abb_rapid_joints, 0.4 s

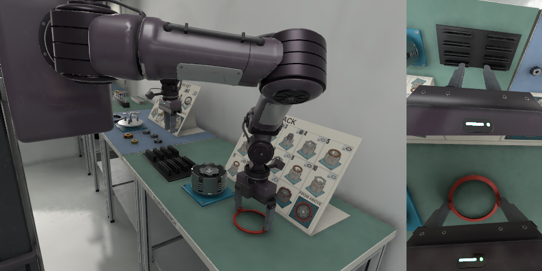R joints 87 37 -120 91 -58 -3 -41, 474 -205 27, 0 0 -100, 7 -100 0, 104. L joints 105 56 -117 111 -74 3 -36, 441 260 162, 0 0 -100, -1 100 0, 38. Torso joints 866. Base. Camera -11 -661 495, 52 78 -33, 84 -54 3
T_ROB_R: MoveAbsJ [87.2,37.2,-120.4,90.9,-58.1,-2.9,-40.7], vmax, fine, tool0;
T_ROB_R: g_MoveTo 104.4;
T_ROB_L: MoveAbsJ [105.2,55.8,-116.8,110.6,-73.6,3.1,-36.0], vmax, fine, tool0;
T_ROB_L: g_MoveTo 38.4;
Set_torso [866.1];
Set_base [0.0,0.0,0.0];

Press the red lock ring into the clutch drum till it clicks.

T_ROB_R: MoveAbsJ [92.3,35.9,-115.6,96.9,-65.7,-1.2,-32.8], vmax, fine, tool0;
T_ROB_R: g_MoveTo 95.0;
T_ROB_L: MoveAbsJ [105.2,55.9,-116.8,110.6,-73.6,3.1,-36.1], vmax, fine, tool0;
Set_base [-0.2,-0.1,0.0];
